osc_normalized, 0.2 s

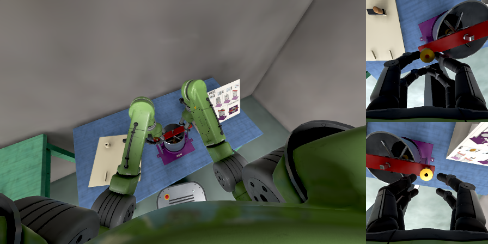R 426 -127 290, 0 0 -100, 45 -89 0, 40, tips 18 -28 147, 18 28 146, -18 28 146, -18 -28 147. L 378 66 289, 0 0 -100, -13 -99 0, 22, tips 18 19 146, 18 -19 146, -18 -6 141, -18 6 142. Base. Camera 98 -14 897, 50 -11 -86, -21 -98 0

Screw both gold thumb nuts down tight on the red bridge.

[0.003, 0.002, -0.084, -0.002, 0.001, 0.016, 0.36, 0.000, 0.000, 0.000, 0.000, 0.000, 0.000, 0.000, 0.000, 0.000, 0.000, 0.000, 0.000, 0.000, 0.002, 0.000, 0.000, 0.000, 0.000, 0.88, 0.000, 0.000, 0.000, 0.000, 0.000, 0.000, 0.000, 0.000, 0.000, 0.000, 0.000, 0.000, 0.000, 0.000, 0.000]
